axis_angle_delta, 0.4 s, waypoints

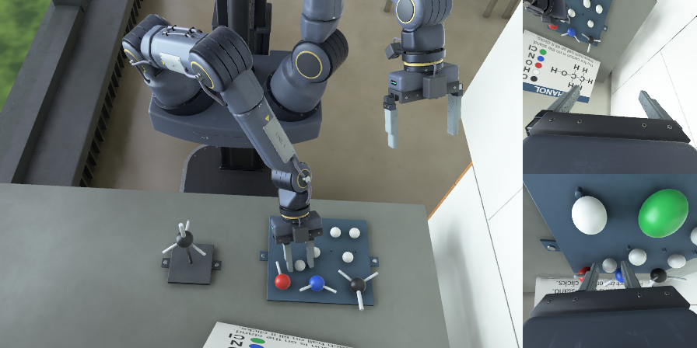R 496 180 28, 62 17 -77, -26 97 0, 40. L 375 368 394, 56 19 -81, -31 95 1, 110. Base. Camera 887 68 1043, -53 1 -85, -4 100 3

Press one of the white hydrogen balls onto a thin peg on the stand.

right position: 0.0 0.0 0.0; rotation: -0.09 0.73 -0.68 0.9; gripper: 0.0
left position: 0.0 0.0 0.0; rotation: -0.78 0.62 -0.09 0.4
base: 0.0 0.0 0.0
